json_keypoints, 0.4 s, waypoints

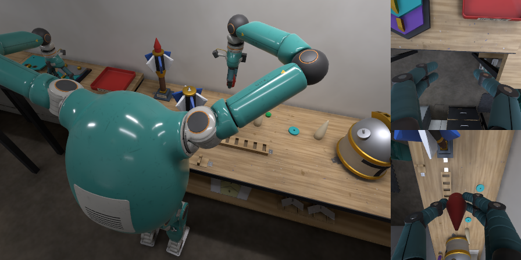R 403 -250 330, 0 -1 -100, 100 6 0, 26, tips 0 -23 146, 12 20 146, -12 22 147. L 333 573 198, 1 0 -100, 0 -100 0, 68, tips 0 43 146, 12 -42 147, -12 -42 147. Base. Camera -388 -339 948, 61 19 -77, 29 -96 0
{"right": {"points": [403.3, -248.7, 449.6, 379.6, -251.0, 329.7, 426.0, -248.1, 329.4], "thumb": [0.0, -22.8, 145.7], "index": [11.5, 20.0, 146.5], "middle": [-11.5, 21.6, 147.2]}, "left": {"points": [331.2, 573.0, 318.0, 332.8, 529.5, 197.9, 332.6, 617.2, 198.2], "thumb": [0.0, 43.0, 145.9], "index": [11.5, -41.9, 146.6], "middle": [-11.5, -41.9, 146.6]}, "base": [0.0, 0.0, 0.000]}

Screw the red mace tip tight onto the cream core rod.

{"right": {"points": [367.4, -172.7, 503.0, 351.9, -181.4, 383.2, 379.8, -166.5, 382.7], "thumb": [0.0, -18.4, 143.9], "index": [11.5, 17.7, 146.2], "middle": [-11.5, 17.7, 146.5]}, "left": {"points": [331.5, 573.5, 317.4, 333.0, 530.1, 197.3, 332.8, 617.7, 197.6], "thumb": [0.0, 43.3, 145.9], "index": [11.5, -42.3, 147.0], "middle": [-11.5, -42.3, 147.0]}}
